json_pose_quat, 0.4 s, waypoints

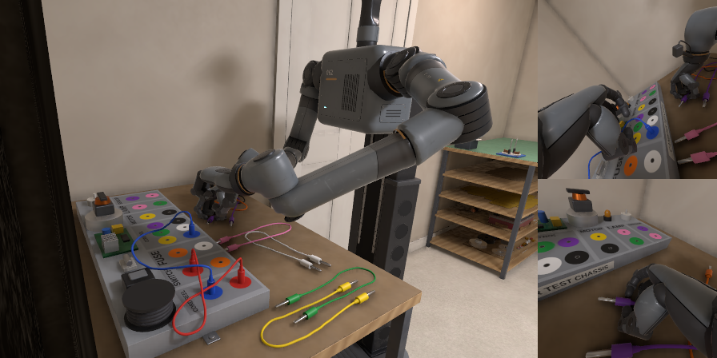R 532 -44 -3, 24 37 -90, 71 -70 -10, 8, tips 18 29 106, 25 63 107, 6 44 75, -13 40 67. L 592 178 139, 25 -43 -87, -40 77 -50, 9, tips 17 -28 107, 26 -64 109, 6 -44 75, -13 -40 67. Base. Camera 762 864 408, -40 -87 -28, -91 41 4
{"right": {"position": [0.532, -0.044, -0.003], "rotation": [0.129, -0.903, -0.364, -0.186], "gripper": 0.008, "thumb": [0.018, 0.029, 0.106], "index": [0.025, 0.063, 0.107], "middle": [0.006, 0.044, 0.075], "ring": [-0.013, 0.040, 0.067]}, "left": {"position": [0.592, 0.178, 0.139], "rotation": [0.070, -0.234, 0.938, -0.247], "gripper": 0.009, "thumb": [0.017, -0.028, 0.107], "index": [0.026, -0.064, 0.109], "middle": [0.006, -0.044, 0.075], "ring": [-0.013, -0.040, 0.067]}, "base": [0.000, 0.000, 0.000]}

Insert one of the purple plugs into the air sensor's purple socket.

{"right": {"position": [0.531, -0.045, -0.020], "rotation": [0.133, -0.906, -0.362, -0.175], "gripper": 0.000, "thumb": [0.018, 0.038, 0.104], "index": [0.024, 0.056, 0.105], "middle": [0.006, 0.044, 0.071], "ring": [-0.013, 0.040, 0.063]}, "left": {"position": [0.595, 0.178, 0.137], "rotation": [0.068, -0.235, 0.938, -0.247], "gripper": 0.010, "index": [0.026, -0.065, 0.109]}, "base": [0.000, 0.000, 0.001]}
